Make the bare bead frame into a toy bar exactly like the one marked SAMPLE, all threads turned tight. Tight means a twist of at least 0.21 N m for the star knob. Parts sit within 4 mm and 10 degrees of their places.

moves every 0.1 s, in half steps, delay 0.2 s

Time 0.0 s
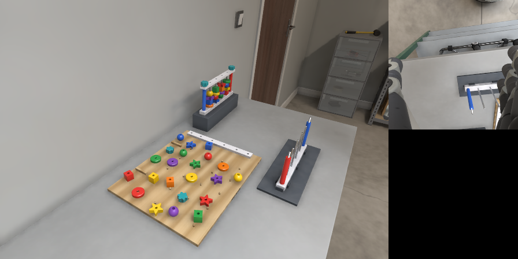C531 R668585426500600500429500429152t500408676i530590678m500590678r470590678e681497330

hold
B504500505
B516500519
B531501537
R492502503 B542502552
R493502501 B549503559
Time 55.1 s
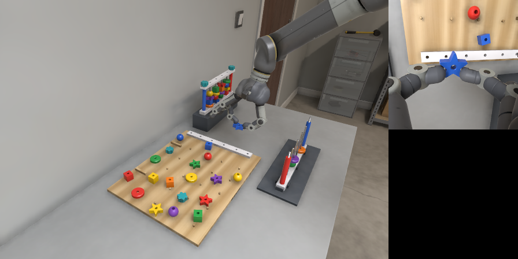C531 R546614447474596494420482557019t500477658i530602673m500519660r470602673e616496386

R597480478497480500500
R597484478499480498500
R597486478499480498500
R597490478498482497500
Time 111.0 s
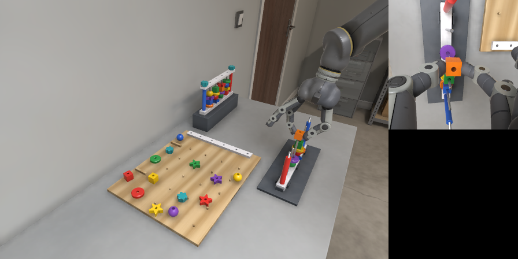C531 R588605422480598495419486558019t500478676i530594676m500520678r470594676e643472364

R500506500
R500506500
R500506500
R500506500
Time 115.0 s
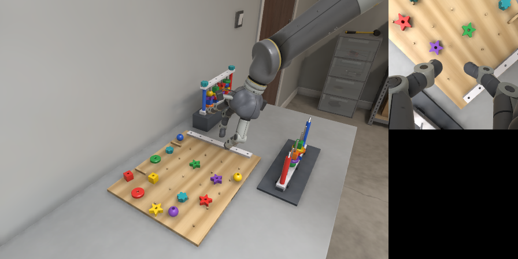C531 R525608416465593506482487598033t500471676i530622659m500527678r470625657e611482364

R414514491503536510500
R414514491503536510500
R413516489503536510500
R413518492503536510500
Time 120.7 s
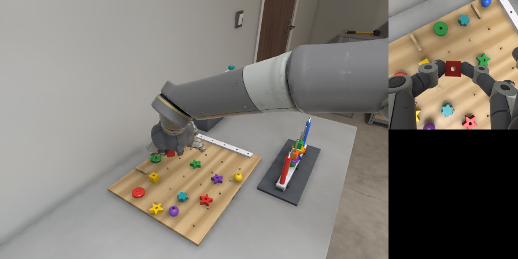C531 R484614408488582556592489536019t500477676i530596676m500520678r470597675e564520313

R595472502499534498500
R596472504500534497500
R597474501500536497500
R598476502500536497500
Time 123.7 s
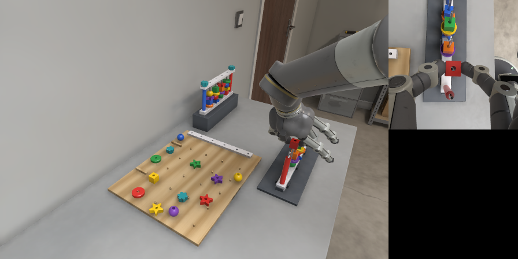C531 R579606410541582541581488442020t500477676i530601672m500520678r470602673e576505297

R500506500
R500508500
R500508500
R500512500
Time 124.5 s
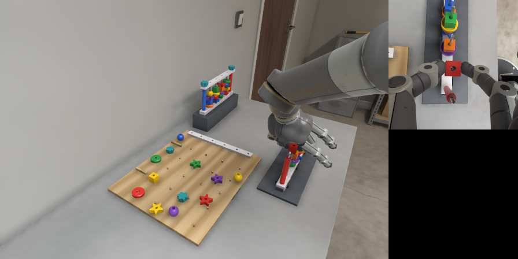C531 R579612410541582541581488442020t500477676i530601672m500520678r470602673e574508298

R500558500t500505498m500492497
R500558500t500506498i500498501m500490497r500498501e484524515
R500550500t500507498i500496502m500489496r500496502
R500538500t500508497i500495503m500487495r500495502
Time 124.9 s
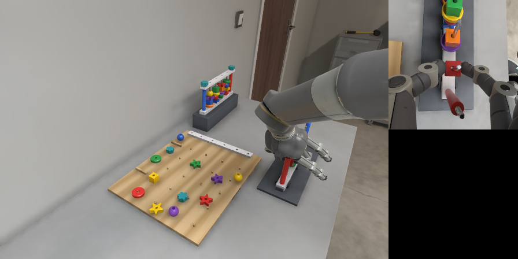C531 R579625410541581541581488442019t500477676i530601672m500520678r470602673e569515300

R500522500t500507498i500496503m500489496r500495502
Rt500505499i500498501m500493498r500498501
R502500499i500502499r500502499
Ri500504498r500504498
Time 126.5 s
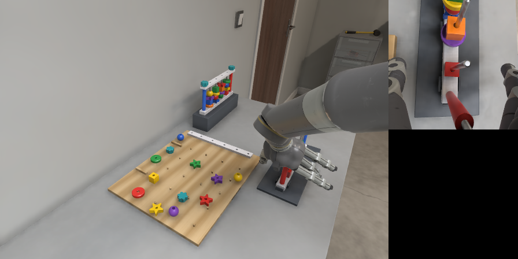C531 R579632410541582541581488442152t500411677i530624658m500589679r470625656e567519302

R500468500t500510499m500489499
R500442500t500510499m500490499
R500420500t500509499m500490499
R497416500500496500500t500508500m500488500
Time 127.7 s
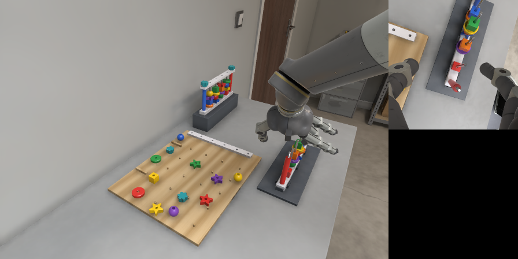C531 R572605410525584548595488471093t500435676i530624657m500551678r470625657e583496297

R468500497496464501500t500510500m500488486
R472502499496464501500t500510500m500489491
R473504501496466501500t500512494m500490497
R470504498496466501500t500512489m500494499
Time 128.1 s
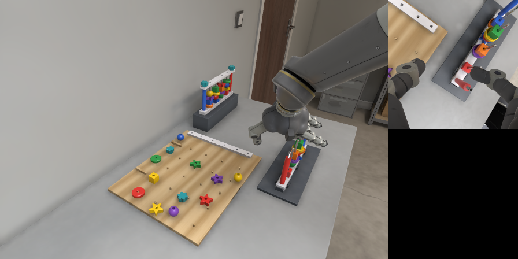C531 R564604409511585551599488499065t500445676i530624657m500534662r470625657e588489300

R472506499496466501500t500512485m500496500
R474506500497464500500t500512487
R474506500496464498500t500509492m500499500
R473508498494466499500t500507497
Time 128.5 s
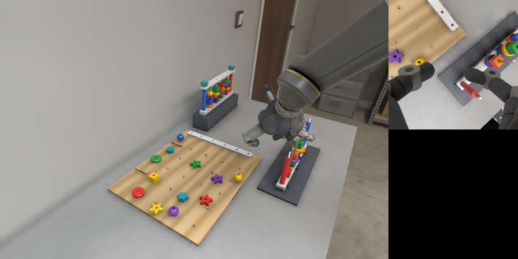C531 R557606409498587550596488526041t500462663i530624657m500526660r470625657e594482308

R472508499496466501500t500505500
R474508500497464500500t500494504m500497498r500499501
R476508498496464498500t500502501m500500499r500499500
R474508500496466498500
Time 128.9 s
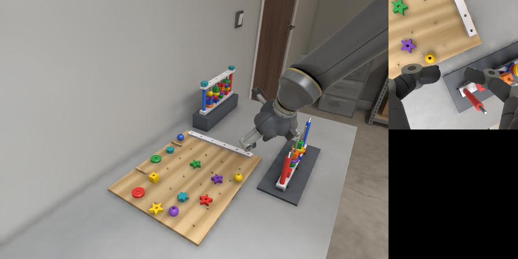C531 R551608409486588545585487551032t500470658i530624657m500526660r470625657e599477318

R474510500496466498500m500501501r500502498
R476510498496464498500t500503499
R474508500496464498500
R474510500496466498500
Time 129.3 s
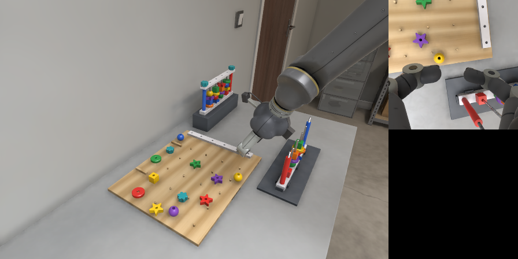C531 R545610408477590538568487572031t500471659i530624657m500525660r470621660e603475330

R476514498498466497500
R476514498498464497500
R476512498498464497500
R476512501498466497500
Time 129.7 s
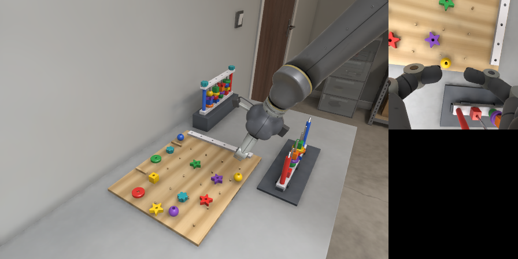C531 R539613408470591529545486588030t500472658i530624657m500525660r470623659e608475343

R474514500498466497500
R473516498499464498500
R474516500499464498500
R477516500498466497500
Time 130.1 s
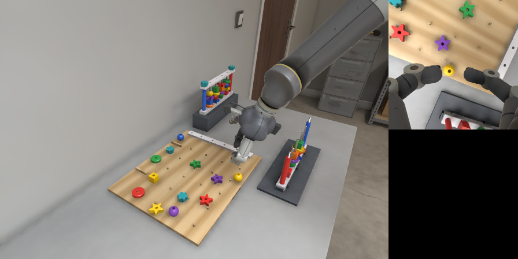C531 R533616408467592520519486597030t500472658i530624657m500525660r470623659e610478355

R474518500498466497500e510528555
R474520500500464497500e506530554
R476522498500464497500
R476522498500466497500
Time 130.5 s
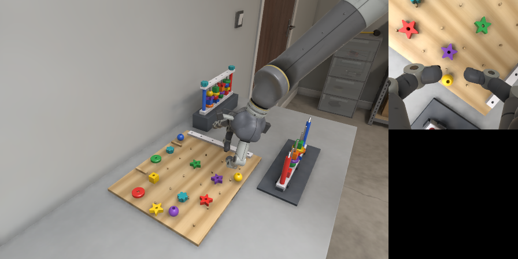C531 R528620407465593509492487599030t500472658i530624657m500525660r470623659e612483367

R474524500500466497500
R476530498500466497500
R479538499502468496500
R484544499502478499500
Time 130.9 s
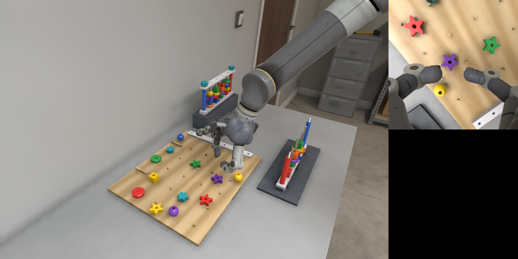C531 R522625407466594501465487593030t500472658i530624657m500525660r470623659e611490376

R493548501500492500500
R500538500
hold
hold
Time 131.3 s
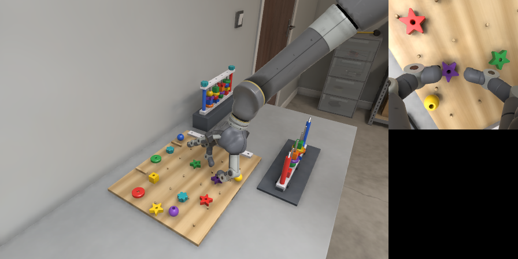C531 R519635407468595496452487587030t500472658i530624657m500525660r470623659e607499383

R500498500
hold
hold
hold
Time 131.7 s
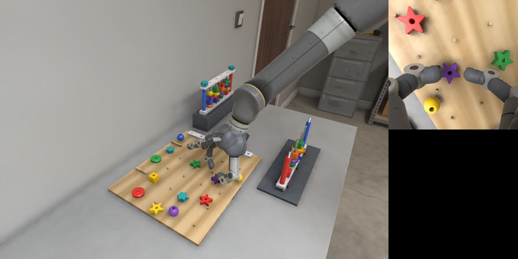C531 R519636407468595497453487587030t500472658i530624657m500525660r470623659e606500383

R503510500
R504522502
R503528500
R503528500
R500522500
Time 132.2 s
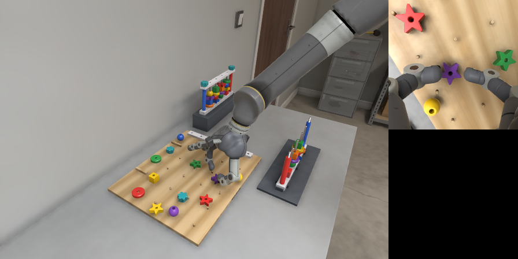C531 R520638407468595497453487587030t500472658i530624657m500525660r470623659e606501384

R500516500t500504500m500496500r500502498
R500512500m500495500
R500506500t500504500m500495500
Rt500503500m500495500
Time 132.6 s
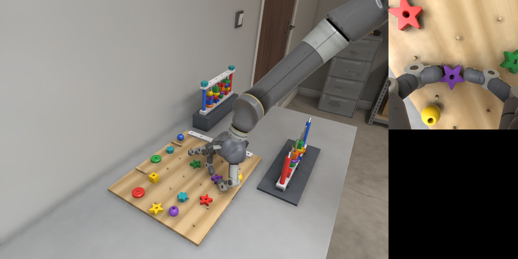C531 R520643407468595497453487587028t500473658i530624657m500524660r470623659e604504385

Rt500503500m500495500
Rt500499500m500499500
Rt500500499i500498501m500497498r500501499
Rt500501499i500494505m500495497r500496503
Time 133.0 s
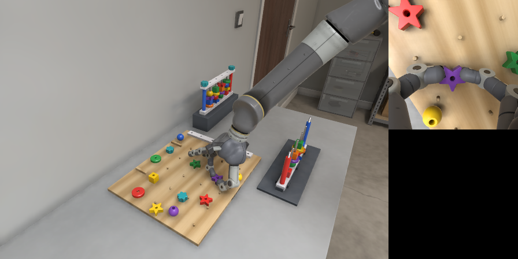C531 R520644407468595497453487587020t500476658i530624657m500519661r470622659e604505385

R500502500t500503499i500493506m500494498r500494505
R500502500i500492506m500495498r500494505
Ri500492506r500497503
Ri500492506
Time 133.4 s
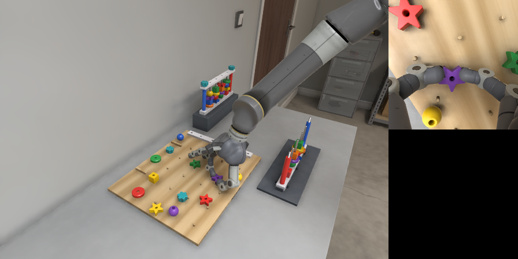C531 R520644407468595497453487587020t500475657i530618662m500518660r470615665e604505385

Ri500492505r500498501
Ri500493505r500496503
Ri500495503r500494503
Ri500496502r500496502
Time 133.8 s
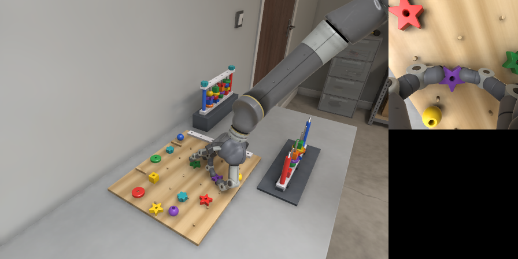C531 R520644407468595497453487587020t500476657i530608670m500519660r470611668e604505385

R500500500
R500496500i500497501r500495503
R503480500i500497501m500496498r500494503
R504462502t500502499i500501500m500497499r500496502
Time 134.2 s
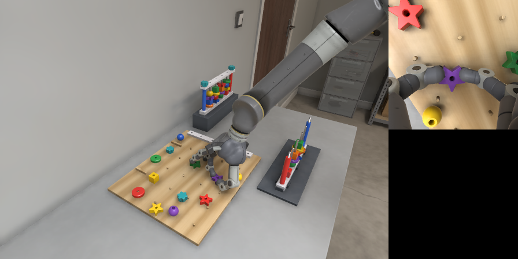C531 R520644407468595497453487587020t500476658i530603672m500518660r470607670e604505385

R523444510i500505498r500502499
R547434522500498500500i500506497r500506497
R567434531i500505497r500506497
R578440536499496498500r500504497
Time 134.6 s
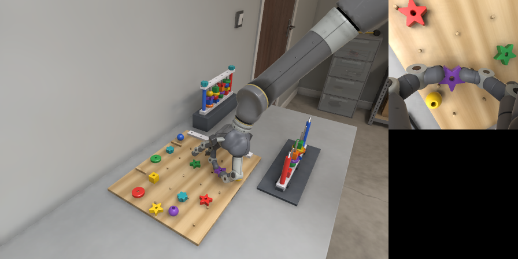C531 R523634408468595497452486587020t500475658i530605672m500519660r470604672e608499384

R582450537499496498500
R586456539500496500500t500503499i500500499m500495498r500499500e582472505
R589460540t500504499i500498501r500497502
R590462541497496500500i500496502r500495503
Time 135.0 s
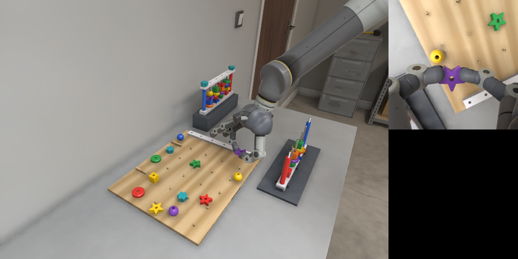C531 R538623415468595497451486586020t500475658i530609669m500519660r470608669e624489383

R589466540i500495503r500495503
R590470541499496498500i500495503r500495503
R590474541499496498500i500496502
R592476543499496498500
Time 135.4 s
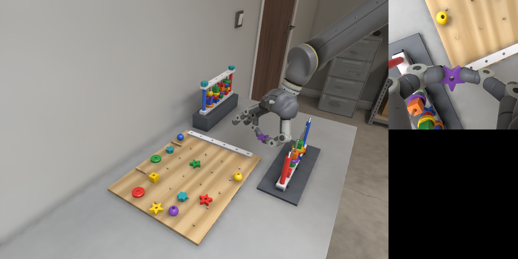C531 R561613425468594496448486584019t500476658i530604672m500519660r470604672e641484383

R593480542500496500500
R593482542500496500500
R593490542
R592498543499498498500
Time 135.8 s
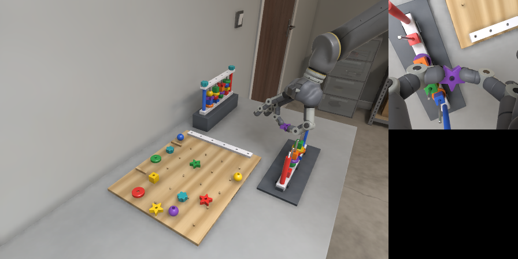C531 R582608435468594495445486583019t500476658i530601673m500519660r470601673e654482381

R574510534499498498500e543514513
R550520522500498500500e531516517
R526518510i500499501r500499500
R508508504t500502499i500502499m500496499r500502499
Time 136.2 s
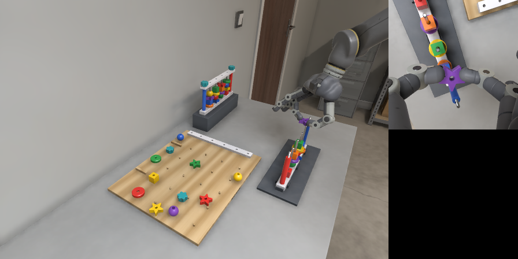C531 R599609443468594494444486582019t500476658i530601673m500519660r470601673e665483382

R500502500i500505497r500505497
Ri500507496r500507496
Ri500506497r500506496
Ri500504498r500505497
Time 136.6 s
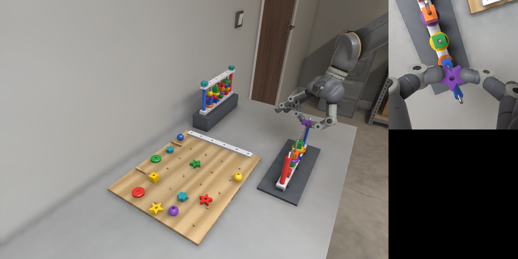C531 R602610444468594494444486581019t500476658i530604672m500519661r470604672e667484383

hold
Ri500501499
hold
R500500500500502500500
R498502501500506500500
R498504501
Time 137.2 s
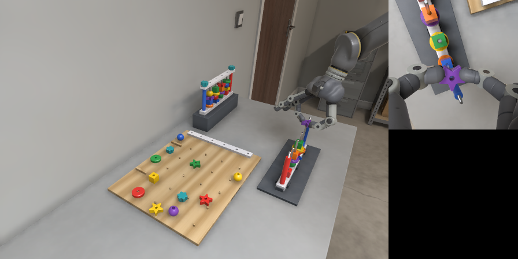C531 R602611444468595494444486581019t500476658i530609669m500519661r470610668e667484383

R498506501500502500500
R500506500
R500504500
R500506500
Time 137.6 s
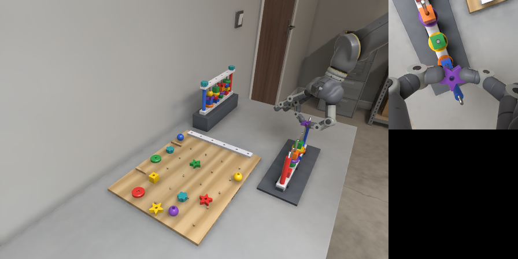C531 R601611444468595495446486583019t500476658i530609668m500519661r470610668e666484383

R500508500
R500508500
R500510500
R500520500
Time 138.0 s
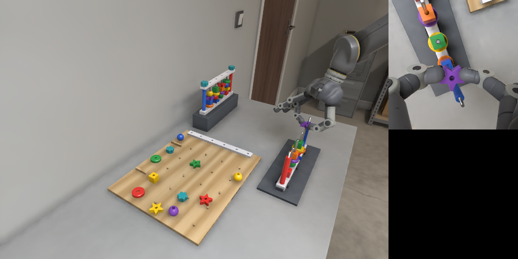C531 R601613444468595495446486583019t500476658i530609668m500518661r470610668e666485384

R500536500
R500548500
R500554500
R500550500
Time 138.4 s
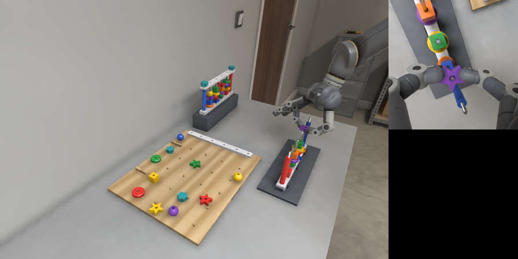C531 R601618444468595495446486583019t500476658i530610668m500518661r470610668e666487387

R500542500i500501500m500497498r500501500
R500526500t500501499m500499499
R500510500t500499500i500499500m500501500r500499500
R502502499t500498500m500502500
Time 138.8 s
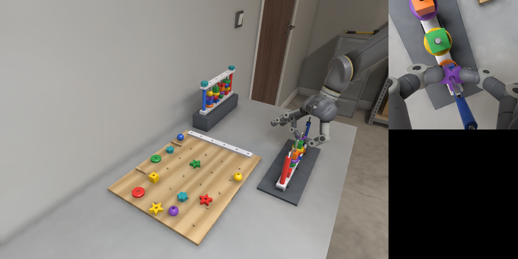C531 R601629444468594494446487583019t500476658i530610668m500518661r470610668e666493393

Rt500497500m500503500
Rt500495500m500504500
Rt500497500i500506496m500506500r500506496
Ri500509494r500509494
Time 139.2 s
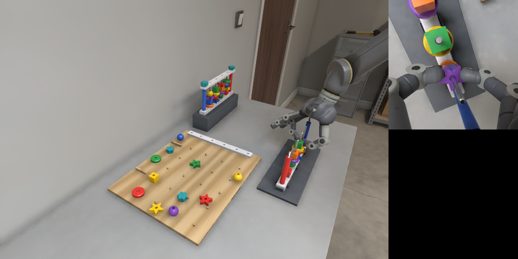C531 R601630444468595495446486583022t500474658i530609668m500520661r470609668e666494393

Ri500510493r500512492
Ri500508494r500509494
R500484500t500501500i500507495r500505495
R500460500t500501500i500505496r500503497
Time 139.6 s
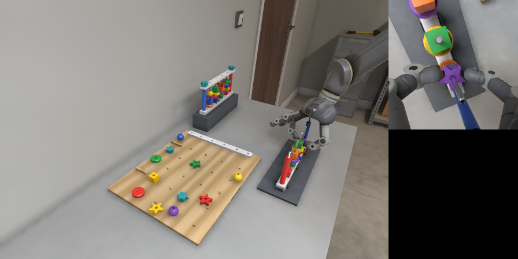C531 R601630444468595495446486583031t500471658i530616664m500526661r470616664e666494393

R500434500
R499414498t500499500m500501499
R477416487500498500500t500496500m500504499
R450434471499496498500e477468464
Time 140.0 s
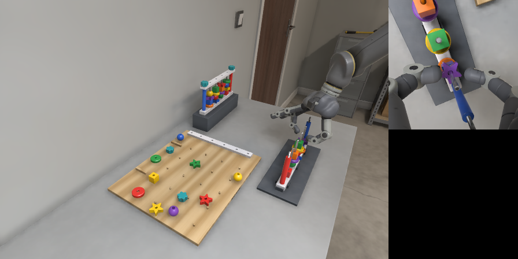C531 R601622444468595495446486583031t500472658i530624658m500526661r470624657e666489389

R423458456500492497500e466478476
R412478452502488496500
R407492448503488498500
R407502448502488499500
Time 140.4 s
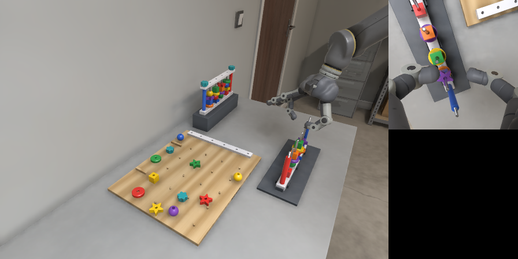C531 R592607438469595494443486581038t500468658i530624657m500530660r470625657e661481380

R410508449502486499500
R410516449503486498500
R410524449503486498500
R411532450503486498500
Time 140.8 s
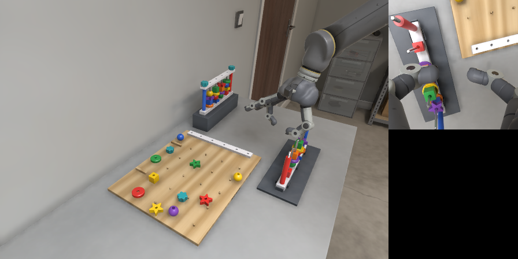C531 R571607427472596493435486575039t500468658i530624657m500530660r470625657e649480380

R418542453504486499500
R422552454504488499500
R432566462504488499500
R445580469504488499500
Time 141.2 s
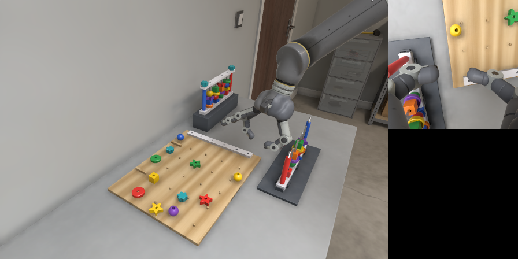C531 R552614415475596492427486567039t500468658i530624657m500530660r470625657e635485382

R465576481503492500500e454546526
R485560491e473536524
R498536497501498502500e487520513
Re495508504
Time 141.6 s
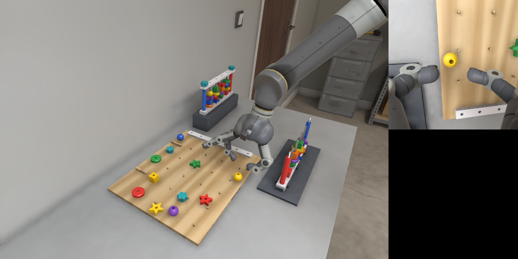C531 R539630408477597492422486561039t500468658i530624657m500530660r470625657e621494387

hold
hold
hold
hold
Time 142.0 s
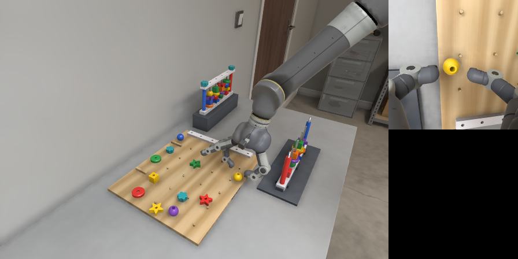C531 R539635408476597493421485560039t500468658i530624657m500530660r470625657e620497388

R498510501
R498522504
R500528503
R500530500
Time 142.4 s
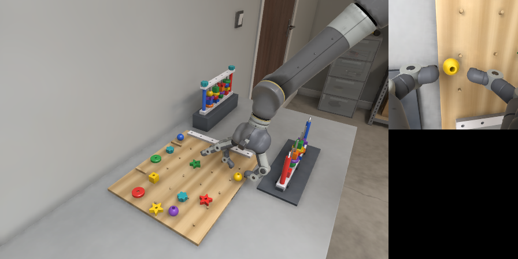C531 R539637408476597493421485560039t500468658i530624657m500530660r470625657e619498389

R499526498
R500518500t500507500m500496500
R502510499t500513500m500488500
R500504500
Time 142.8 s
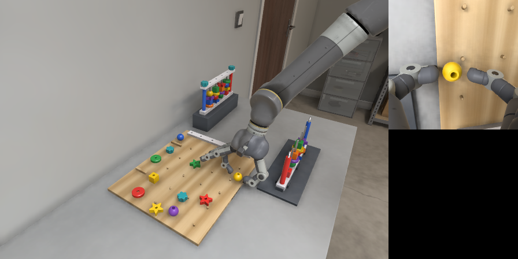C531 R538643408476597493421485560039t500468658i530624657m500530660r470625657e617501391

R500502500t500500499m500499500
Rt500499498i500496503m500498497r500496503
Rt500502497i500493506m500494495r500493506
Ri500492506m500493496r500492506
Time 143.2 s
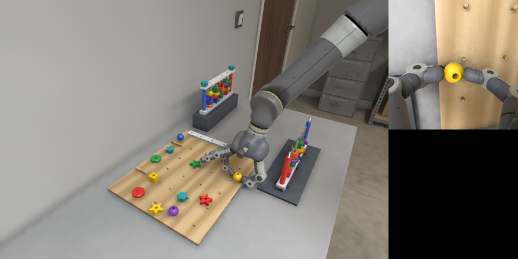C531 R539643408476597493421485560026t500475658i530624657m500524660r470625657e617502391

Rt500505498i500492506m500492498r500492506
Ri500492506r500492506
Rt500506498i500492505r500492505
Ri500492505r500492505
